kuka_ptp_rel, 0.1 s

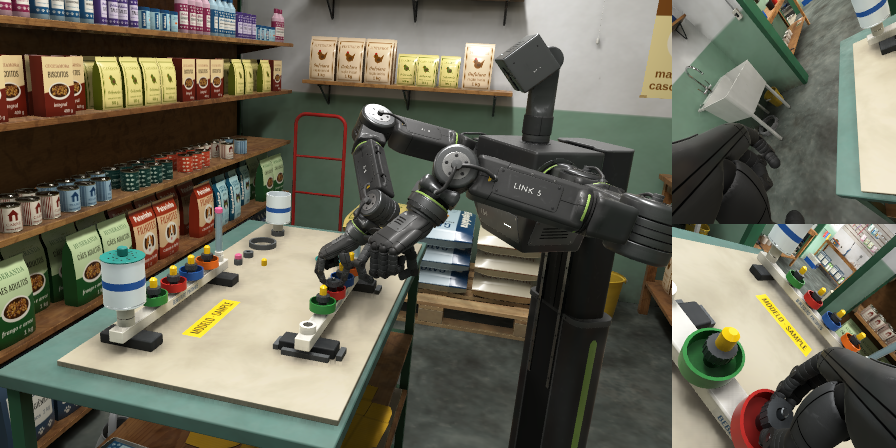R joints 107 9 -122 103 63 -71 118, 517 -3 102, -1 0 -100, 96 -28 -1, 19, tips 13 20 104, 19 52 106, 5 51 105, -8 36 47, -18 35 42. L joints 102 77 -88 103 73 -74 39, 531 406 264, 0 0 -100, -98 -20 1, 28, tips 13 -11 90, 13 -68 92, 5 -37 62, -9 -34 55, -18 -33 50. Torso joints 754. Base. Camera 813 1207 598, -23 -93 -28, -97 22 5

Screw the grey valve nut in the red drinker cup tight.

R: PTP_REL {A1 1.23, A2 -4.36, A3 -2.83, A4 -5.57, A5 8.79, A6 -1.10, A7 6.34}
R: GRIP(4.4)
L: PTP_REL {A1 -0.04, A2 -0.06, A3 -0.03, A4 -0.02, A5 -0.05, A6 0.03, A7 0.05}
L: GRIP(28.7)
